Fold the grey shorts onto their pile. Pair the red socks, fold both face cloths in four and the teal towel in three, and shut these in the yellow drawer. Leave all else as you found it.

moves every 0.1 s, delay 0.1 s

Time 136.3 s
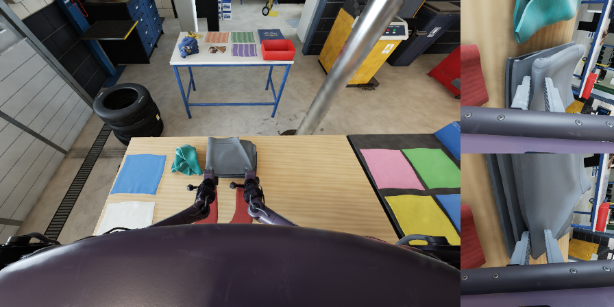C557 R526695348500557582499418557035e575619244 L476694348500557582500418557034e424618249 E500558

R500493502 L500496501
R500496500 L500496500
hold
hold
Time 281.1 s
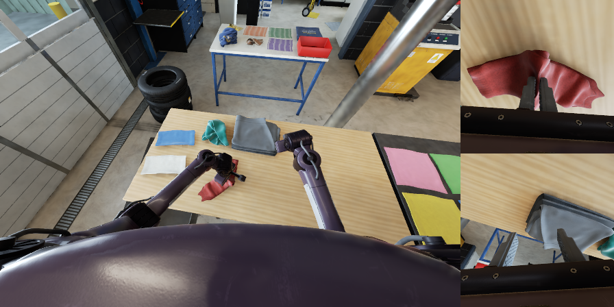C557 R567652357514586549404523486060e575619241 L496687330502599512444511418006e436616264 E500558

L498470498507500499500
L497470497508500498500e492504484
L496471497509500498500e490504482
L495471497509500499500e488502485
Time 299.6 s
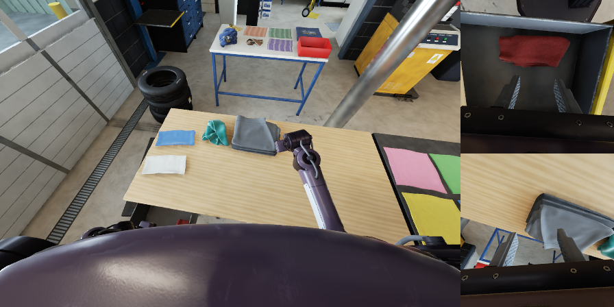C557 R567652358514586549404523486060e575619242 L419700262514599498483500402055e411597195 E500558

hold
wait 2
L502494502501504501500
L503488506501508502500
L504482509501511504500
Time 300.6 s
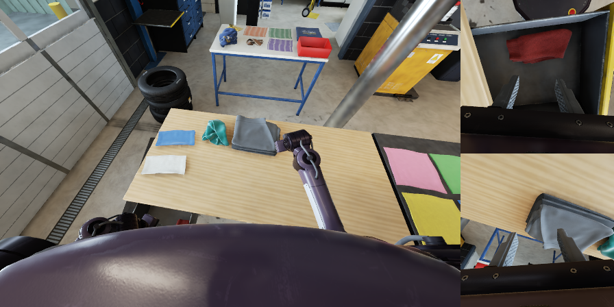C557 R567652358514586549404523486060e575620242 L421689269506600499459501409055e405596198 E500558

L508483517502516504500
L509485517501516503500
L510486518500516502500
L511487519500516501500e488507531
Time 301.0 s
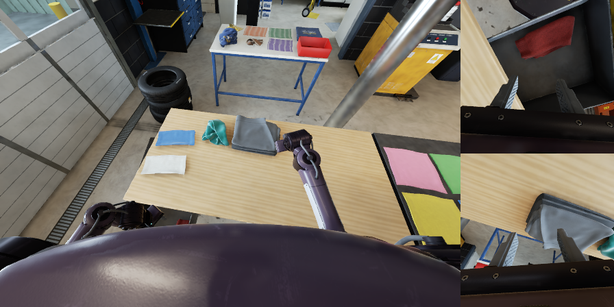C557 R567652358514586549404523486060e575619242 L425682277500600500438500422058e402599206 E500558

L511488519500516500500e482502535
L511489520500516499500e482501537
L512489520500516499500e485501539
L513488521500516500500e484496542
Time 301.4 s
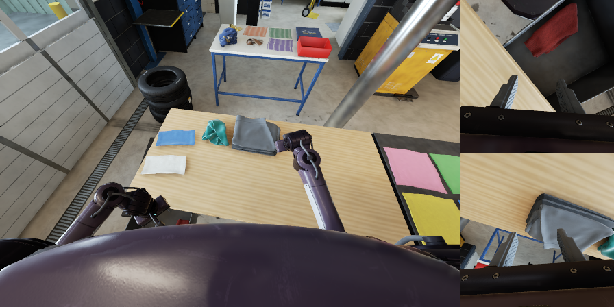C557 R567652357514586549404523486060e576620242 L430676286500600501420500440058e394599222 E500558

L513489522500516500500e482490546
L513490522500516500500e484487548
L513490522500516500500e488487547
L514490523500516500500e493487546
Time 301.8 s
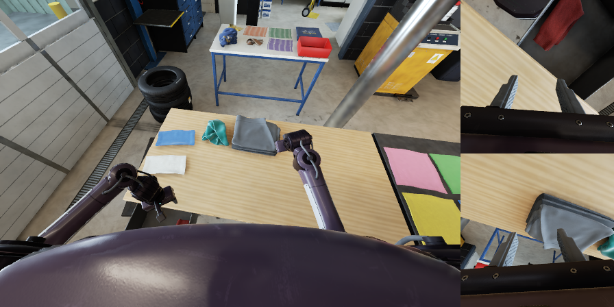C557 R567652357514586549404523486060e576619242 L436671297500600501407500465058e388594242 E500558

L515491524500516499500e499488544
L515492525500516499500e503489541
L516493525500516500500e507491540
L517494526500516500500e510493538
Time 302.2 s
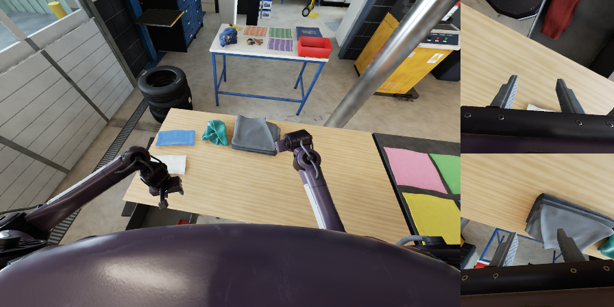C557 R567652357514586549404523486060e576619242 L442669307500600500401500486058e388589260 E500558

L517494527500516500500e513494536
L518495528500517500500e516495534
L518496528500516500500e516494532
L515498522500512500500e513493526
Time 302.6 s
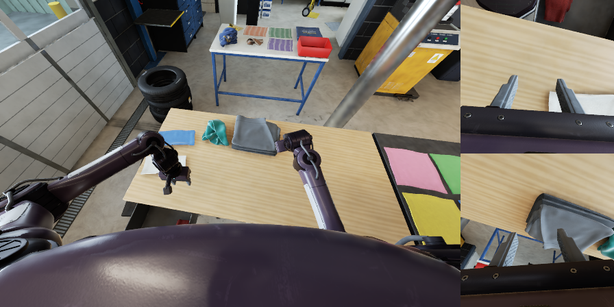C557 R567652357514586549404523486060e576619241 L450667321500600500401500514058e394586275 E500558

L510498515501509500500e510492519
L505499508e505495510
hold
hold
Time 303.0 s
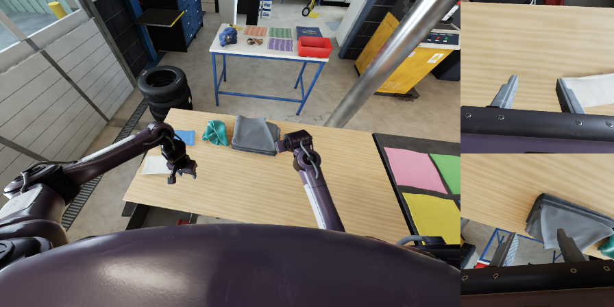C558 R567652357514586549404523486060e575619241 L453667325500600500402500522058e396584280 E500558

L500498498500500500500
L500499499
hold
B505502503
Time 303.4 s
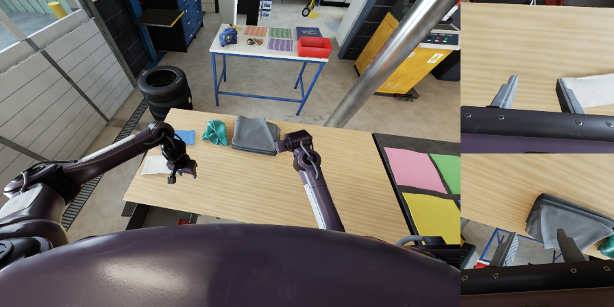C557 R567652357514586549404523486060e575619241 L453667325500600500402500522058e397584280 E500558

B513506508
B522510514
B530514519
B537517524
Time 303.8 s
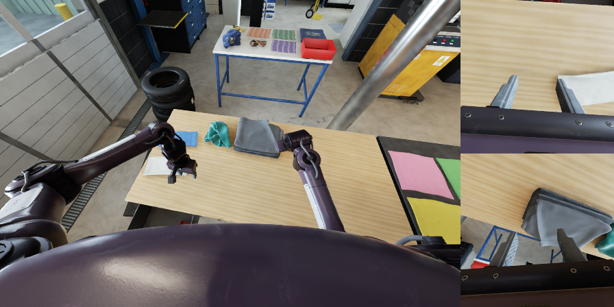C557 R567652358513586550404523486060e573620246 L452666327500600501402500522058e395584283 E500558

B541519527
B544520529
B545521529
B544521529
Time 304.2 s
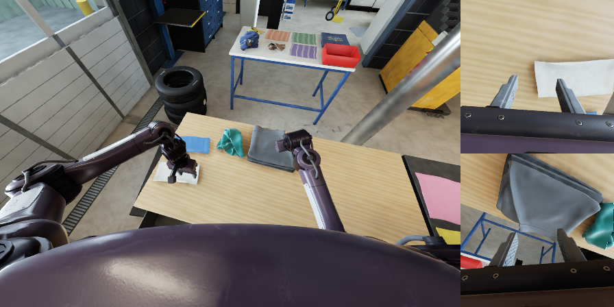C558 R567652357514586549404523486060e575619241 L453667325500600500402500522058e397584280 E500558

B542520528
B539518525
B533515521
B525511516
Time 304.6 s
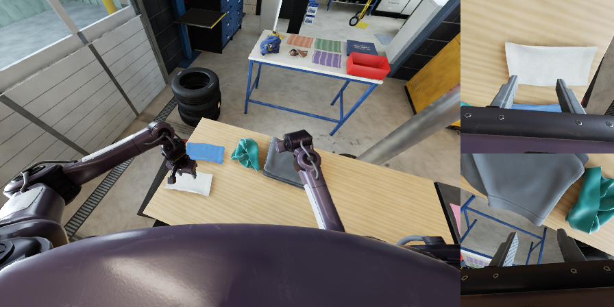C558 R567652356514586549404524486060e575619242 L453667325500600500402500522058e396584280 E500558

B517507511
B508504505
hold
hold
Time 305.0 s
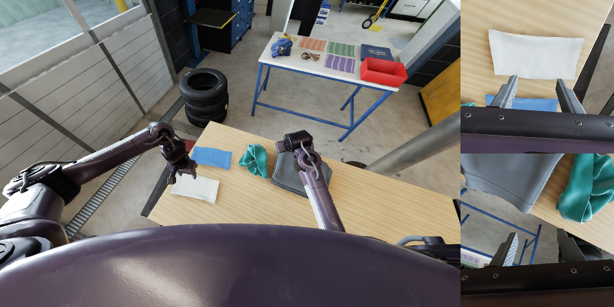C558 R568652356514586549404524486060e576619239 L453667324500600500402500522058e397584278 E500558

L501499499
hold
hold
hold
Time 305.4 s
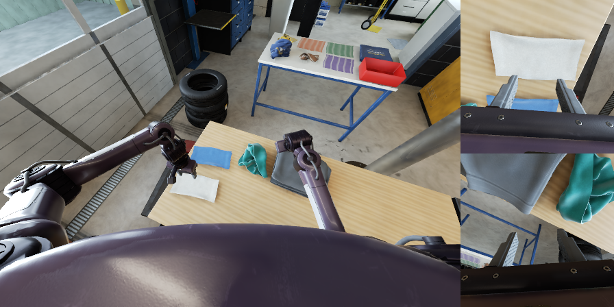C557 R567652357514586549404523486060e575619241 L453667326500600500402500522058e397584280 E500558

hold
hold
hold
hold
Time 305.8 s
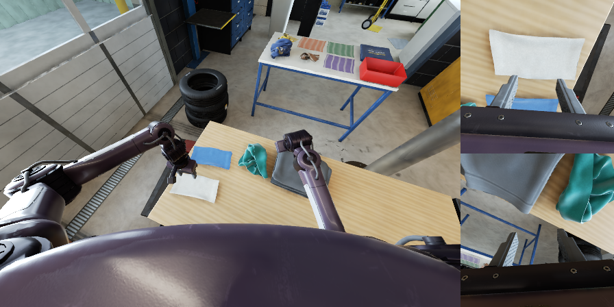C557 R567652357514586549404523486060e575619241 L453666325500600500402500522058e397584280 E500558

R500503500 L500503500
R500509500e499509503 L500509500e502510501
R500517499e499518502 L500517499e501518501
R500522498e500521502 L501522498e501522501
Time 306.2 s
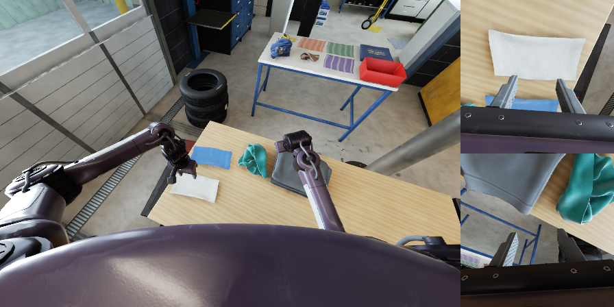C557 R567653357514586549404523486060e575621241 L453667325500600500402500522058e397586280 E500558

R500523499e500520502 L500523499e502521501
R500521499e500520502 L500521499e502521501
R500519499e499520502 L500519499e501521501
R500518499e499520502 L501518499e501520501
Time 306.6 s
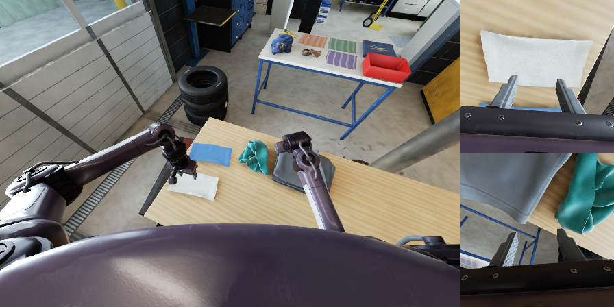C557 R567654357514586549404523486060e576621241 L453668325500600500402500522058e397586280 E500558

R500517499e499520503 L500517499e501519502
R500512499e499520503 L500512499e500517502
hold
hold
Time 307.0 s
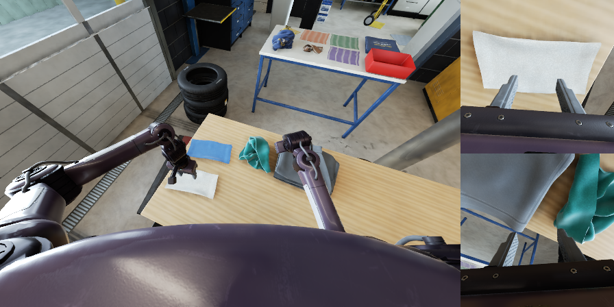C558 R567651357514586549404523486060e575619241 L453666325500600500402500522058e397584280 E500558

hold
hold
hold
L501506500
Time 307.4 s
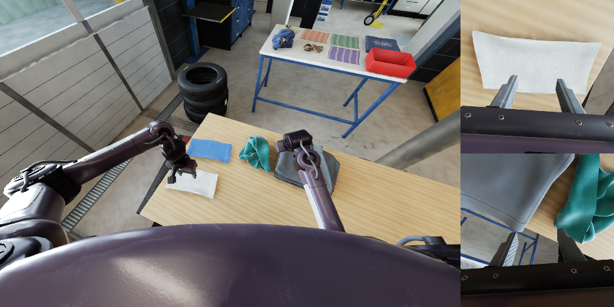C557 R567652357514586549404523486060e575619241 L453666325500600500402500522058e397584280 E500558

L501513500e503500503
L501519500500499500500e504499505
L501524501e506504504
L502527501500499500500
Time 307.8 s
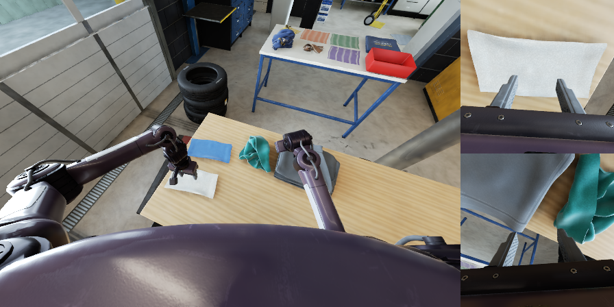C557 R567652357514586549404523486060e575619241 L453675326500600500402500521058e398585281 E500558

L502525501500499500500
L501520501500499500500
L501514501
L500507500
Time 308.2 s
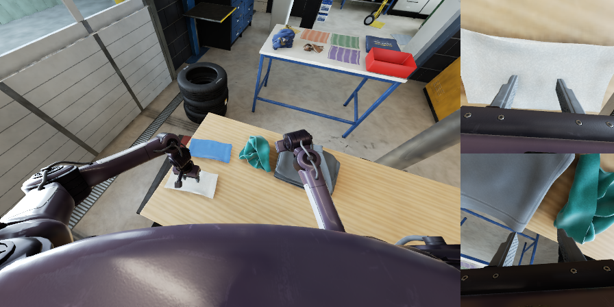C557 R567652357514586549404523486060e575619241 L453683327500600499402500520058e401588281 E500558

hold
hold
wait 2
L501500499
L501501499
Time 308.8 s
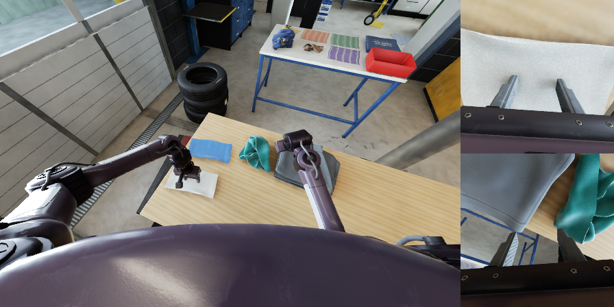C557 R567652357514586549404523486060e575619241 L454685327500600500402500520058e401588281 E500558

L500502498
L500502499
L500502499
L500502499
